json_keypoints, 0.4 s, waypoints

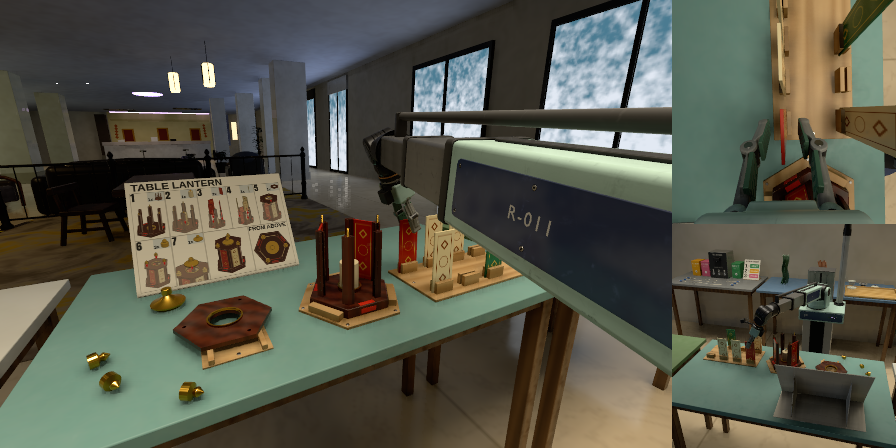R 742 -315 143, 0 -42 -91, -100 0 0, 36. Camera 102 209 365, 87 -42 -26, -43 -90 -2
{"arm": {"points": [741.6, -264.4, 251.9, 769.9, -314.7, 143.1, 713.9, -314.9, 143.0]}}

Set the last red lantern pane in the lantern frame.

{"arm": {"points": [741.6, -264.4, 250.9, 753.0, -314.8, 142.1, 730.9, -314.9, 142.0]}}
